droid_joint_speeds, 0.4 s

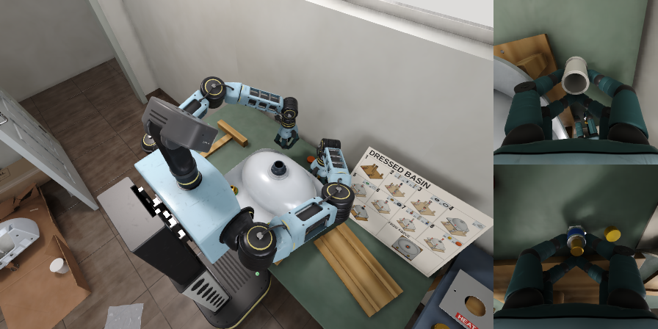R joints 80 17 -102 58 -84 78 -46, 543 -119 30, -14 1 -99, -7 -100 0, 18, tips 19 -16 130, 19 18 131, -19 6 127, -19 -4 126. L joints 101 14 -119 69 -69 69 37, 557 76 120, 1 0 -100, 98 -21 1, 24, tips 19 20 130, 19 -21 130, -19 -5 126, -19 6 127. Torso joints 668. Base. Camera -43 -388 1013, 35 47 -81, 73 -68 -7

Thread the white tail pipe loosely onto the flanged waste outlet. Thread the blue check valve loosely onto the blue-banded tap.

[0.00, 0.00, 0.00, 0.00, 0.00, 0.00, 0.00, 0.97, 0.000, -0.005, 0.003, 0.000, 0.003, 0.003, 0.000, 0.003, 0.003, 0.000, -0.003, 0.000, 0.53, -0.04, 0.13, 0.36, 0.32, 0.27, 1.35, 0.92, 0.000, 0.003, 0.003, 0.000, -0.003, 0.003, 0.000, -0.003, 0.003, 0.000, 0.003, 0.003, 0.000, 0.000, 0.000, 0.000]
